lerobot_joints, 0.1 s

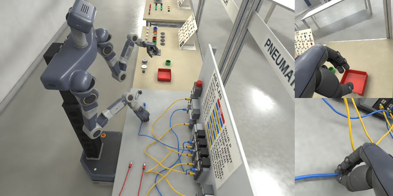R joints -38 -2 -11 99 -35 -84 80, 370 -27 867, 4 11 -99, 87 -49 -1, 0, tips 15 39 124, 25 47 124, 7 51 126, -10 43 56, -22 42 51. L joints 43 22 8 120 20 -94 -1, 412 453 1102, 32 -8 -94, -78 -60 -21, 27, tips 15 -26 124, 23 -68 125, 6 -68 126, -10 -41 66, -22 -39 60. Torso joints 692. Base. Camera 405 -842 1981, -2 68 -74, 100 5 2
{"right_j1.pos": -38.5, "right_j2.pos": -1.5, "right_j3.pos": -10.7, "right_j4.pos": 99.3, "right_j5.pos": -34.6, "right_j6.pos": -84.4, "right_j7.pos": 80.1, "right_grip.pos": 0, "right_thumb_x.pos": 15.2, "right_thumb_y.pos": 39.3, "right_thumb_z.pos": 124.3, "right_index_x.pos": 25.0, "right_index_y.pos": 46.7, "right_index_z.pos": 124.4, "right_middle_x.pos": 6.6, "right_middle_y.pos": 51.2, "right_middle_z.pos": 126.3, "right_ring_x.pos": -10.1, "right_ring_y.pos": 42.6, "right_ring_z.pos": 55.8, "right_little_x.pos": -21.9, "right_little_y.pos": 41.7, "right_little_z.pos": 50.9, "left_j1.pos": 43.3, "left_j2.pos": 21.6, "left_j3.pos": 8.3, "left_j4.pos": 119.6, "left_j5.pos": 20.1, "left_j6.pos": -94.2, "left_j7.pos": -0.9, "left_grip.pos": 28, "left_thumb_x.pos": 15.2, "left_thumb_y.pos": -25.6, "left_thumb_z.pos": 124.5, "left_index_x.pos": 23.5, "left_index_y.pos": -67.7, "left_index_z.pos": 125.4, "left_middle_x.pos": 6.5, "left_middle_y.pos": -67.9, "left_middle_z.pos": 125.7, "left_ring_x.pos": -10.1, "left_ring_y.pos": -40.6, "left_ring_z.pos": 66.3, "left_little_x.pos": -21.6, "left_little_y.pos": -38.7, "left_little_z.pos": 59.5, "t1.pos": 691.5, "forward.pos": 0.0, "left.pos": 0.0, "turn_left.pos": 0.0}

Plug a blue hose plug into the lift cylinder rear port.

{"right_j1.pos": -38.4, "right_j2.pos": -1.6, "right_j3.pos": -10.6, "right_j4.pos": 98.8, "right_j5.pos": -34.6, "right_j6.pos": -84.1, "right_j7.pos": 80.8, "right_grip.pos": 0, "right_thumb_x.pos": 18.2, "right_thumb_y.pos": 66.3, "right_thumb_z.pos": 112.3, "right_index_x.pos": 20.1, "right_index_y.pos": 36.9, "right_index_z.pos": 119.6, "right_middle_x.pos": 4.7, "right_middle_y.pos": 35.8, "right_middle_z.pos": 117.7, "right_ring_x.pos": -10.6, "right_ring_y.pos": 42.0, "right_ring_z.pos": 56.3, "right_little_x.pos": -21.4, "right_little_y.pos": 41.4, "right_little_z.pos": 51.4, "left_j1.pos": 43.3, "left_j2.pos": 21.6, "left_j3.pos": 8.3, "left_j4.pos": 119.6, "left_j5.pos": 20.1, "left_j6.pos": -94.2, "left_j7.pos": -0.9, "left_grip.pos": 28, "left_thumb_x.pos": 15.2, "left_thumb_y.pos": -25.6, "left_thumb_z.pos": 124.5, "left_index_x.pos": 23.5, "left_index_y.pos": -67.7, "left_index_z.pos": 125.4, "left_middle_x.pos": 6.5, "left_middle_y.pos": -67.9, "left_middle_z.pos": 125.7, "left_ring_x.pos": -10.1, "left_ring_y.pos": -40.6, "left_ring_z.pos": 66.3, "left_little_x.pos": -21.6, "left_little_y.pos": -38.7, "left_little_z.pos": 59.5, "t1.pos": 691.5, "forward.pos": 0.1, "left.pos": 0.0, "turn_left.pos": 0.0}
